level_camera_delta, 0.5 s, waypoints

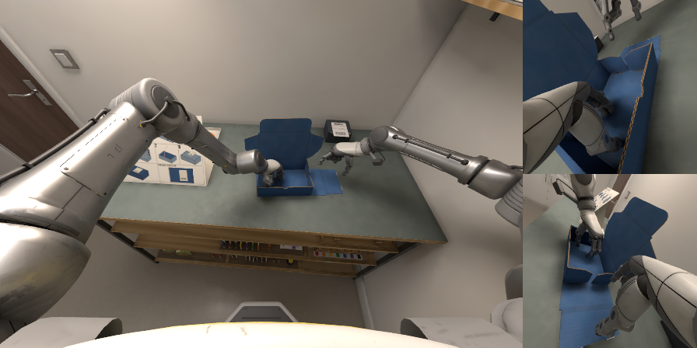R 297 605 532, -14 99 -1, -85 -11 52, 58, tips 10 1 134, 16 104 136, 6 47 80, -11 43 72. L 50 683 517, 0 100 0, -69 0 -72, 50, tips 13 -18 134, 26 -83 135, 7 -85 135, -11 -43 71. Base. Head 0 50. Camera 701, 0 77 64, 100 0 0

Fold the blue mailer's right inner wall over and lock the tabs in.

R521520507507487505472t505520488i500479489m500500500r500500501 L499512498499501501508t500502500i501489501m501496501r500500500 B500500500
